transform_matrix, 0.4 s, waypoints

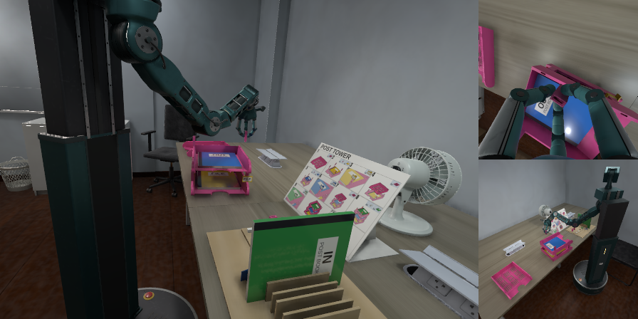R 202 605 1000, -10 31 -94, 35 -88 -33, 11, tips 0 -14 152, 12 7 152, -11 7 152. Base. Camera 584 -561 1211, -32 91 -27, 94 35 7
matrix: 0.932 0.350 -0.099 0.202 0.363 -0.878 0.314 0.605 0.023 -0.328 -0.944 1.000; gripper: 0.011; thumb: 0.000 -0.014 0.152; index: 0.012 0.007 0.152; middle: -0.011 0.007 0.152
base: 0.000 0.000 0.000

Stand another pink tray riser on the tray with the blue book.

matrix: 0.874 0.468 -0.130 0.158 0.484 -0.822 0.299 0.663 0.033 -0.324 -0.945 0.996; gripper: 0.000; thumb: 0.000 -0.011 0.150; index: 0.000 -0.001 0.145; middle: 0.000 -0.001 0.145
